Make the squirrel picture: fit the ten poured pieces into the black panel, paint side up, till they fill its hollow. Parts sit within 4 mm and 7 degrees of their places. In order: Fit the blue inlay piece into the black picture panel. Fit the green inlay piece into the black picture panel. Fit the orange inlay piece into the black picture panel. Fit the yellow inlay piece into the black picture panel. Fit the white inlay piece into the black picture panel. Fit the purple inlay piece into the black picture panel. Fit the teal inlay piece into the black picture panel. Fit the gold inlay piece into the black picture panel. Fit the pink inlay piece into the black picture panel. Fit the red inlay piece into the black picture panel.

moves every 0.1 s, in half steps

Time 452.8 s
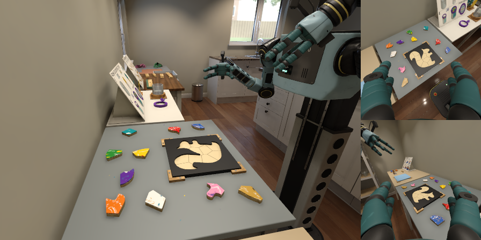C524 R547539480462507408408509538112t519434631i519566631m481566631r481434631e635571534 L563512381436573525540504592112t519566631i519434631m481434631r481566631e636517319

R502500501 L502498501
B504502499
B514508498
B527516497
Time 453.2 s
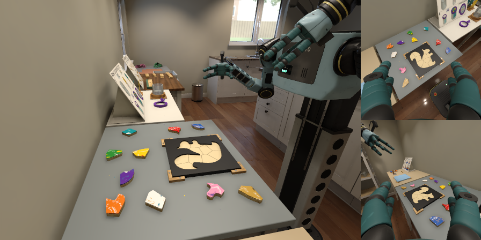C524 R545539479462506408408509539112t519434631i519566631m481566631r481434631e633571532 L561511380436573524540504592112t519566631i519434631m481434631r481566631e633517317

B539523495
B547528494
B551530493
B550529493
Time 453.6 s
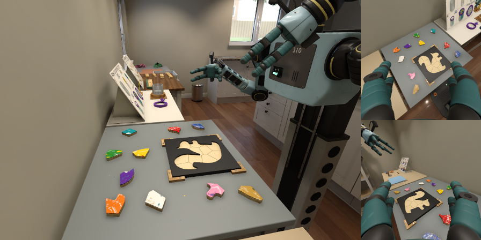C524 R527539464460507409409509540112t519434631i519566631m481566631r481434631e619571518 L541512365437573526542503591112t519566631i519434631m481434631r481566631e616517303

B545526494
B536521495
B523513497
hold
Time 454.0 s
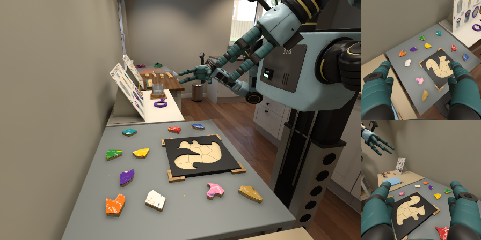C524 R516539455459508409409509541112t519434631i519566631m481566631r481434631e607571506 L528513355438573527543503590112t519566631i519434631m481434631r481566631e600517292

hold
hold
hold
hold
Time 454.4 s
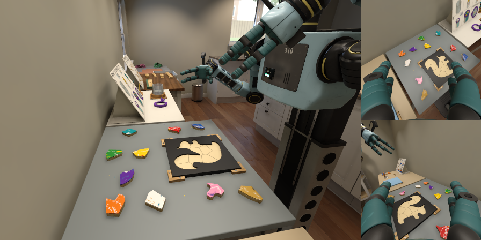C524 R518539456459507409409509541112t519434631i519566631m481566631r481434631e607571506 L530512357437573527543504590112t519566631i519434631m481434631r481566631e600517292

hold
hold
hold
R505502503t500501500i500499500m500499500r500501500
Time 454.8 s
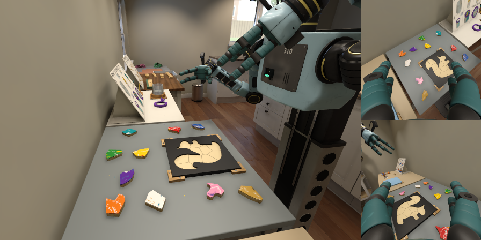C524 R517539456459507409409509541112t519434631i519566631m481566631r481434631e607571506 L530512356437573527543503590112t519566631i519434631m481434631r481566631e600517292

R498516503502498501500t500512500i500488500m500488500r500512500
R489534503504494500500
R477550508510484499500t500511499i500489499m500489499r500511499
R465560512516474496500t500511499i500490499m500490499r500510499
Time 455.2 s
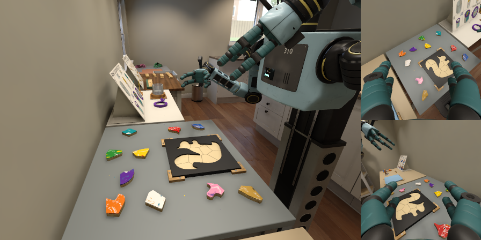C524 R515545456464510407407508536089t519448631i519553631m481553631r481447631e605571507 L530512356437573527543503590112t519566631i519434631m481434631r481566631e600517292

R453566517521468496500t500503500i500496500m500496500r500504500
R448566518523464497500t500513501i500481501m500481501r500519501
R448564518526462499500t500504501i500495501m500495501r500505501
R453562517528460500500t500514499i500481499m500481499r500519499
